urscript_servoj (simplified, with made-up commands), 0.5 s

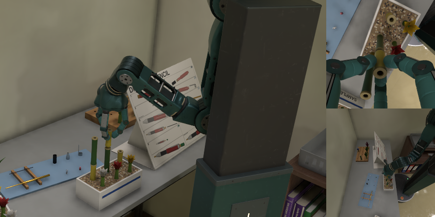R joints -67 -5 130 -29 -95 -142, 239 246 203, 0 0 -100, -95 -33 0, 13, tips 0 -16 152, 12 7 152, -13 7 151. Torso joints 802. Base. Camera -1099 755 988, 80 -41 -43, -41 -91 10
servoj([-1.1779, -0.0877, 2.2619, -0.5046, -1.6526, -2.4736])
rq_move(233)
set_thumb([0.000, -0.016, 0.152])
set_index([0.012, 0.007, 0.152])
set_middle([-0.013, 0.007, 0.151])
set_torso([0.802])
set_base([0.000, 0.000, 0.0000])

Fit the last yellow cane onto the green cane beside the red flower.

servoj([-1.1778, -0.0971, 2.2440, -0.5035, -1.6282, -2.4606])
rq_move(230)
set_thumb([0.000, -0.017, 0.152])
set_index([0.013, 0.007, 0.152])
set_middle([-0.014, 0.008, 0.152])
set_base([0.000, 0.000, -0.0005])
